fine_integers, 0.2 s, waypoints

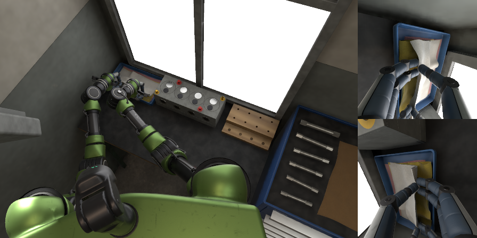R 725 16 54, 32 -22 -92, -75 53 -39, 0, tips 0 -6 146, 12 7 147, -12 6 147. L 809 131 57, 47 -27 -84, 69 -48 54, 0, tips 0 10 144, 12 -6 145, -12 -2 147. Base. Camera -48 -148 1247, 44 0 -90, -15 -99 -7
72506,1606,5422,-13391,25833,-5226,0,0,-620,14597,1151,681,14674,-1152,619,14744,80897,13125,5737,23199,12268,4185,0,0,1047,14415,1151,-560,14517,-1152,-234,14651,0,0,0

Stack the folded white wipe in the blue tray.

72437,1661,5573,-13390,25898,-5129,0,0,-671,14448,1151,732,14625,-1151,668,14594,80847,13219,5885,23205,12266,4217,0,0,1147,14465,1152,-910,14567,-1151,-634,14601,-76,-27,0
